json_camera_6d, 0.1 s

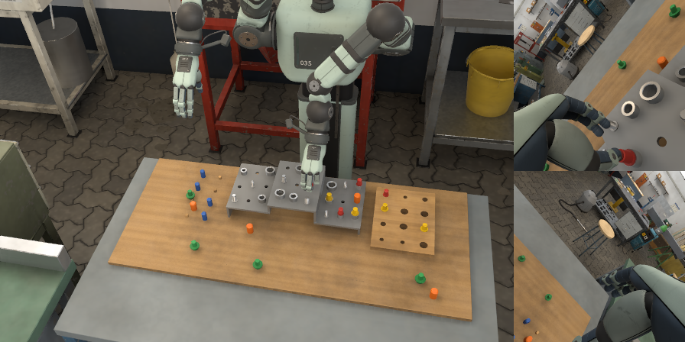R -156 -172 1382, 7 70 71, -23 70 -67, 81, tips 13 -10 103, 18 89 104, 3 90 105, -11 90 102. L 142 31 1530, 6 70 71, 23 -70 67, 25, tips 12 -20 104, 20 -58 106, 5 -58 105, -8 -34 55. Base. Camera 2103, -7 -70 -71
{"right": {"position": [-0.156, -0.172, 1.382], "rotation": [0.970, 0.114, -0.213, -0.230, 0.703, -0.673], "gripper": 0.081, "thumb": [0.013, -0.010, 0.103], "index": [0.018, 0.089, 0.104], "middle": [0.003, 0.090, 0.105], "ring": [-0.011, 0.090, 0.102]}, "left": {"position": [0.142, 0.031, 1.530], "rotation": [-0.971, -0.120, 0.206, 0.230, -0.702, 0.674], "gripper": 0.025, "thumb": [0.012, -0.020, 0.104], "index": [0.020, -0.058, 0.106], "middle": [0.005, -0.058, 0.105], "ring": [-0.008, -0.034, 0.055]}, "base": [0.000, 0.000, 0.000]}

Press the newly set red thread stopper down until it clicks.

{"right": {"position": [-0.156, -0.169, 1.381], "rotation": [0.970, 0.114, -0.213, -0.230, 0.705, -0.671], "gripper": 0.081, "thumb": [0.013, -0.010, 0.103], "index": [0.018, 0.089, 0.104], "middle": [0.003, 0.090, 0.105], "ring": [-0.011, 0.090, 0.102]}, "left": {"position": [0.144, 0.036, 1.535], "rotation": [-0.971, -0.115, 0.210, 0.229, -0.703, 0.673], "gripper": 0.026, "thumb": [0.013, -0.020, 0.105], "index": [0.020, -0.058, 0.106], "middle": [0.005, -0.059, 0.105], "ring": [-0.008, -0.034, 0.055]}, "base": [0.000, 0.000, 0.000]}
